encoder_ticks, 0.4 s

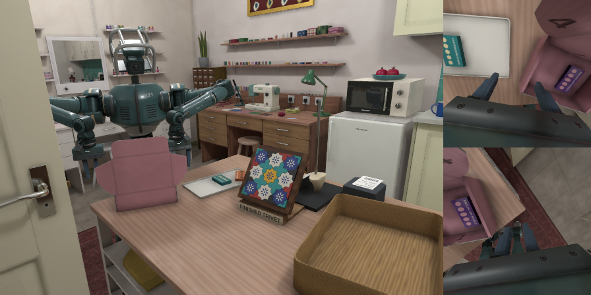R joints 110 44 -118 108 -80 73 -123, 437 -197 127, -1 0 -100, 4 -100 0, 24. L joints 107 38 -115 107 99 -72 75, 440 152 121, 1 -1 -100, 18 -98 1, 76. Torso joints 355. Base. Camera 1650 55 557, -93 22 -29, 25 97 -4
3295,2552,708,3278,1135,2882,643,24,3263,2480,740,3264,3170,1231,2902,76,355,0,0,2048

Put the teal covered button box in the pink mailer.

3294,2551,707,3278,1133,2880,644,24,3293,2716,680,3328,3119,1214,2807,76,357,0,0,2048
